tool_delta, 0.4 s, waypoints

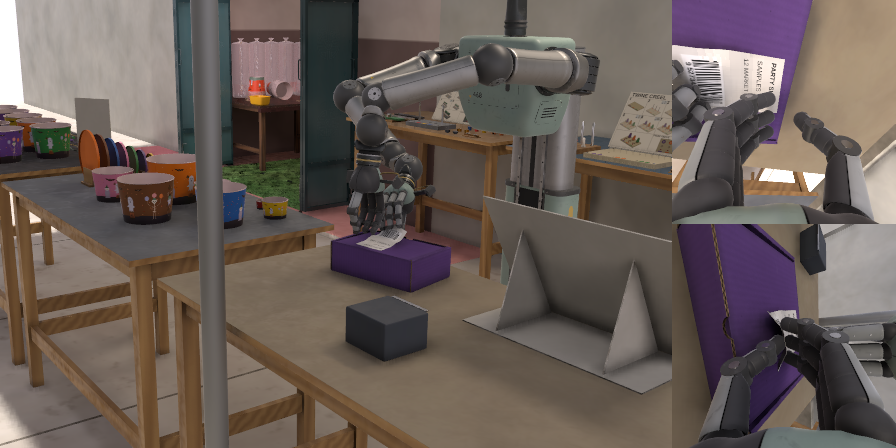R 147 515 1943, -24 46 -86, -37 -86 -36, 0, tips 0 -7 144, 23 6 146, 0 7 147, -23 4 145. L 67 498 1871, -9 99 -14, -54 -17 -82, 22, tips 0 21 145, 23 -19 146, 0 -19 146, -23 -19 146. Base. Camera 625, 0 25 97, 100 -1 0

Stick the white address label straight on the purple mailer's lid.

R502500500t500503499i500499499m500493497r500500500 L501500499500500500499t500500500i500500500m500500500r500500500 B500500500
